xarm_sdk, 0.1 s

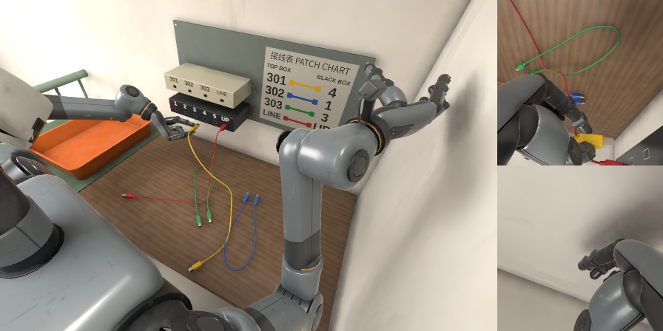R 564 -267 581, 89 37 26, 40 -91 -12, 96, tips 17 -13 122, 29 106 123, 6 107 125, -18 107 121. L 563 302 233, 75 -66 -7, 37 32 88, 1, tips 17 -33 123, 24 -56 125, 6 -45 63, -14 -43 56. Base. Camera 81 -277 733, 61 40 -68, 58 -81 5
right.set_servo_cartesian([564.1, -266.8, 581.2, -24.0, -73.5, -132.8])
right.set_gripper_position(850)
right.move_thumb(16.9, -12.7, 121.9)
right.move_index(29.1, 106.0, 123.5)
right.move_middle(5.6, 107.0, 124.6)
right.move_ring(-18.0, 106.8, 121.1)
left.set_servo_cartesian([563.0, 302.0, 233.1, 94.7, 28.6, 50.7])
left.set_gripper_position(10)
left.move_thumb(17.1, -33.1, 123.3)
left.move_index(24.3, -56.2, 124.6)
left.move_middle(5.6, -45.2, 63.3)
left.move_ring(-13.6, -42.8, 56.0)
base.move(0.0, 0.0, 0.0)

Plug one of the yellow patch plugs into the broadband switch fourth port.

right.set_servo_cartesian([564.5, -266.6, 581.1, -24.1, -73.5, -132.8])
right.move_thumb(16.8, -12.7, 121.9)
left.set_servo_cartesian([578.2, 303.4, 233.2, 93.1, 28.3, 48.9])
left.set_gripper_position(5)
left.move_thumb(20.9, -47.4, 119.1)
left.move_index(23.3, -42.4, 118.8)
left.move_middle(5.6, -45.2, 63.2)
left.move_ring(-13.5, -42.8, 55.9)
